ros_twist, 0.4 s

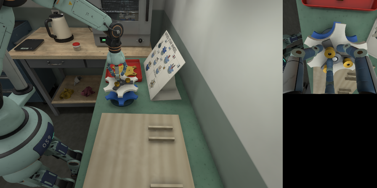R 418 299 147, 0 -1 -100, 93 -36 0, 39, tips 0 -27 147, 24 14 146, -24 14 147. Base. Camera 539 -347 631, 2 72 -70, 100 0 3

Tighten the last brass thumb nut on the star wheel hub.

twist: {linear: {x: 0.000, y: 0.000, z: 0.000}, angular: {x: 0.00, y: 0.01, z: 2.25}}
gripper: {position: 0.040}
thumb: {thumb_x: 0.000, thumb_y: 0.000, thumb_z: 0.000}
index: {index_x: 0.000, index_y: 0.000, index_z: 0.000}
middle: {middle_x: 0.000, middle_y: 0.000, middle_z: 0.000}
cmd_vel: {linear: {x: 0.000, y: 0.000}, angular: {z: 0.000}}
